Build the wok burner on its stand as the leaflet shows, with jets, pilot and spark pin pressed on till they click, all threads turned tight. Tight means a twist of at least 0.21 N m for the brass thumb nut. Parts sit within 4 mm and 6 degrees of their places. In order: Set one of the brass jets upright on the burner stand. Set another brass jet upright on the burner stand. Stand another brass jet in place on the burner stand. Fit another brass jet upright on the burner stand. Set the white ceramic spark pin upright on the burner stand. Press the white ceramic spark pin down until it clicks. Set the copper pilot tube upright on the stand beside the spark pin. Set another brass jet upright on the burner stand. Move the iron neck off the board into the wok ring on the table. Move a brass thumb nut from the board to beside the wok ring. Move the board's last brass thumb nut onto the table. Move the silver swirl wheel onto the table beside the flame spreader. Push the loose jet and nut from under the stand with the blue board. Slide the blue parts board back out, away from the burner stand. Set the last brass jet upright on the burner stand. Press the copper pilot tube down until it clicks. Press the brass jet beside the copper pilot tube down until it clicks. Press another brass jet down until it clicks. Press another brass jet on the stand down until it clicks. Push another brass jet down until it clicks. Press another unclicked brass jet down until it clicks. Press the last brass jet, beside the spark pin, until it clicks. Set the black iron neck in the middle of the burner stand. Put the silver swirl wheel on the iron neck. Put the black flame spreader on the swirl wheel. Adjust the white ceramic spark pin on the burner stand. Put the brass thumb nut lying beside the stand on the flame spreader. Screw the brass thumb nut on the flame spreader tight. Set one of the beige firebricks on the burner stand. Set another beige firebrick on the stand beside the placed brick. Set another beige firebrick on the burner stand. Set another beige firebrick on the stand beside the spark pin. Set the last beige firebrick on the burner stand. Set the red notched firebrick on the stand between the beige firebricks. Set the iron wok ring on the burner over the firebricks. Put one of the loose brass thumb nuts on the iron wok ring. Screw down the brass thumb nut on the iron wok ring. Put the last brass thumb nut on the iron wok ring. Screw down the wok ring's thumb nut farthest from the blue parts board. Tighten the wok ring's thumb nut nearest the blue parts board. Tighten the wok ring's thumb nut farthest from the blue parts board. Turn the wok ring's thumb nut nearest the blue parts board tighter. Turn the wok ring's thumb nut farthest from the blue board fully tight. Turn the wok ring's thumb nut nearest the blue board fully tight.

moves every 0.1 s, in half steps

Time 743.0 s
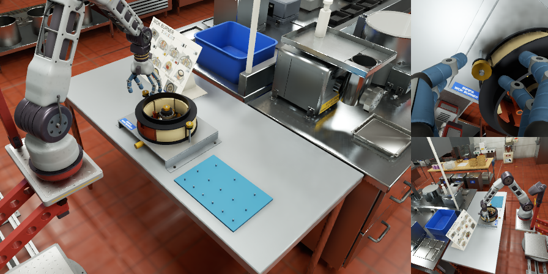C540 R442714580501600501598499478066t519477647i518559647m482536647r482441648e409584523

Ri500466500m500521500r500534500
Ri500475499m500519501r500528499
Rm500516501r500515498
Ri500494499m500514501
R504506494m500511501
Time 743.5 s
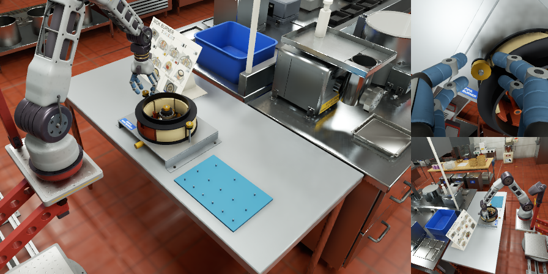C540 R442714580501600500598499479031t519477647i518524647m482535648r482476647e409584523

R503492492m500509502
R505478490500496504500m500507502
R517466479500476502500m500505501
R532466464500456500500m500503500
R545478451500436500500m500496499
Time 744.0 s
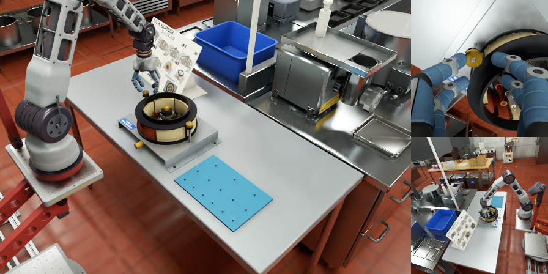C540 R445708577500600500600500490030t519477647i518523647m482537650r482477647e409581517

R550494444500424500500m500487498
R554500440500420500500m500487498
R554500440500420500500
R556500442500418500500m500495499
R554500442500418500500
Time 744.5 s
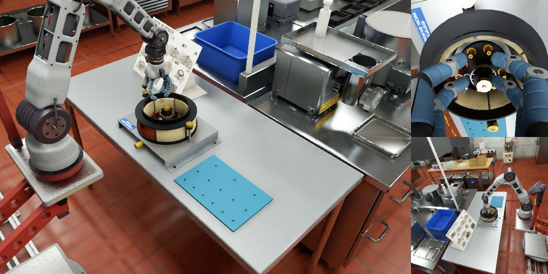C540 R460707561500600501578500563030t519477647i518523647m482524647r482477647e414580510

R554500440500418500500
R554498440500418498500
R554498442500418498500
R554500442500418498500
R556502442500420500500
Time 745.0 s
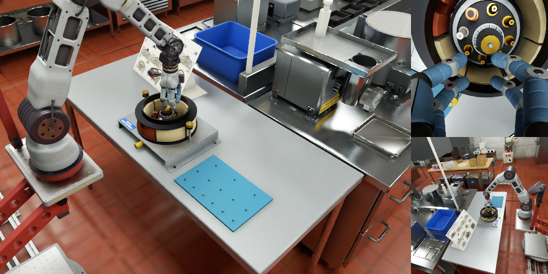C540 R475706545500600501514499599030t519477647i518523647m482523647r482477647e420580503

R554500442498420500500
R554500442500418498500
R554500442500420498500
R550502446500426498500
R543506455500434498500
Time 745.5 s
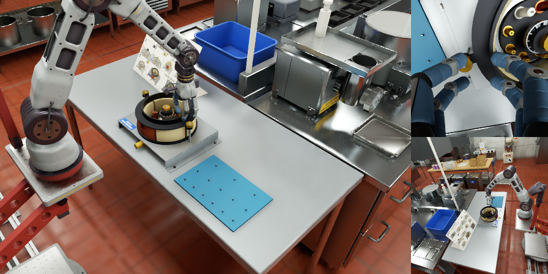C540 R489707530500600501445499584030t519477647i518523647m482523647r482477647e427581498

R526518470500458500500
R511528489498482500500
R502520498
hold
R498502500
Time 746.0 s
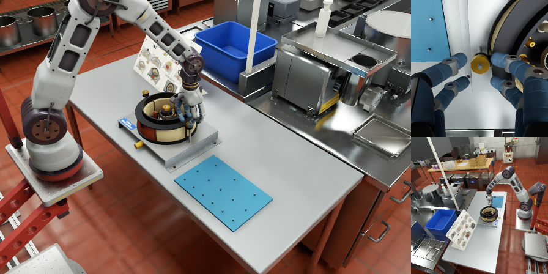C540 R493711526500600500430500571030t519477647i518523647m482523647r482477647e431583497

hold
hold
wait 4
R500510500500498500500
R500518500500496500500
R500520500500496500500
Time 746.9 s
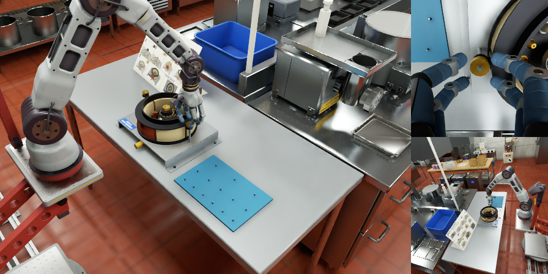C540 R493713526500600500429500570030t519477647i518523647m482523647r482477647e432584498

R498516500502496500500
R498510500
R500504500500498500500
hold
hold
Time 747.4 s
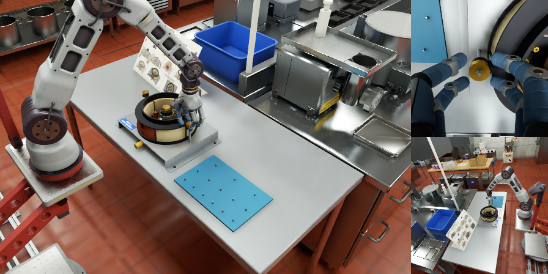C540 R492715526500600500427500569030t519477647i518523647m482523647r482477647e434585498

Rt500502500i500498500m500497500r500502500
Rt500506500i500495500m500494500r500505500
Ri500495500r500505500
Rt500506500i500495500m500494500r500505500
Rt500506500i500495500m500494500r500505500
Rt500506500i500495500m500494500r500505500
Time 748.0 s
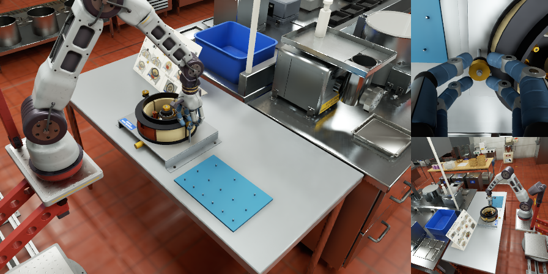C540 R492715526500600500427500569016t519485647i518517647m482516647r482483647e434585498

Rt500506500i500495500m500494500r500505500
Rt500506500i500495500m500494500r500505500
Rt500506500i500495500m500494500r500505500
Rt500506500i500494500m500494500r500506500
Ri500494499m500494499r500506499
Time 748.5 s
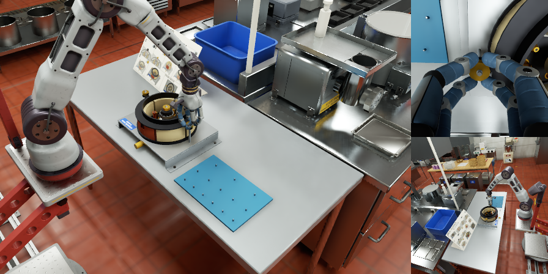C540 R492715526500600500427500569003t519492648i518511647m482509648r482489647e433585498

Ri500493499r500506499
Rt499511495i500487494m500485493r500513494
Rt499519490i500476487m500473485r500524487
Rt499523487i500470482m500468480r500530482
Rt499524485i500469480m500466478r500530480
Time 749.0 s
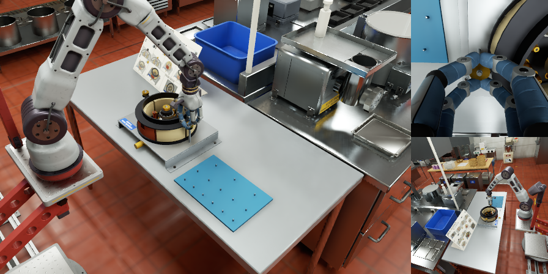C540 R492715526500600500427500568000t520496647i518505646m482504646r482497645e434585499

Rt499522486i500471481m500470480r500526483
Rt498522487m500470480r500527483
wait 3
Ri500471481
R500498498500504500500r500527482
R500498498500516500500
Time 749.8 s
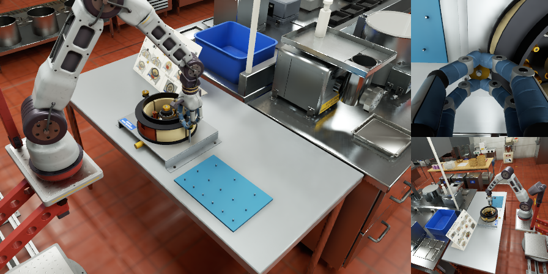C540 R492716526500600500428500569000t521497646i518506646m482503646r482497645e434585499

R500498498500530500500
R500498500500538500500m500469479
R500498500500540500500r500526483
R500498500500540500500
R500498500500538500500r500523485
